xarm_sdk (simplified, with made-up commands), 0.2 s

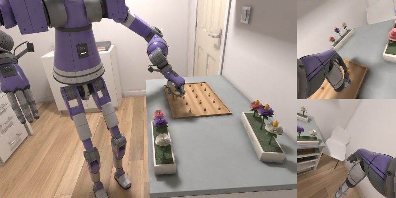R 379 -302 273, 0 0 -100, 100 0 0, 96, tips 15 -12 123, 21 106 124, 4 106 125, -13 107 122. L 391 310 92, 1 0 -100, -93 -38 -1, 2, tips 18 -34 106, 18 -58 108, 6 -44 66, -10 -41 58. Base. Camera 994 -301 542, -72 52 -47, 61 79 -6
right.set_servo_cartesian([379.0, -302.2, 272.8, -180.0, 0.0, 90.0])
right.set_gripper_position(850)
right.move_thumb(14.9, -12.0, 123.1)
right.move_index(21.1, 105.6, 124.2)
right.move_middle(3.9, 106.3, 125.3)
right.move_ring(-12.5, 106.7, 121.6)
left.set_servo_cartesian([391.4, 310.0, 91.8, -179.7, -0.2, -67.9])
left.set_gripper_position(16)
left.move_thumb(17.9, -33.8, 106.0)
left.move_index(18.5, -57.6, 108.4)
left.move_middle(6.4, -43.5, 66.0)
left.move_ring(-9.6, -40.9, 58.1)
base.move(0.0, 0.0, 0.0)

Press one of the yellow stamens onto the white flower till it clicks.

right.set_servo_cartesian([379.2, -302.0, 272.9, -180.0, 0.0, 90.0])
left.set_servo_cartesian([422.6, 271.6, 113.8, -179.7, -0.2, -73.9])
left.set_gripper_position(0)
left.move_thumb(18.6, -42.1, 101.9)
left.move_index(20.4, -47.6, 102.9)
left.move_middle(6.4, -43.5, 64.4)
left.move_ring(-9.6, -41.7, 56.6)
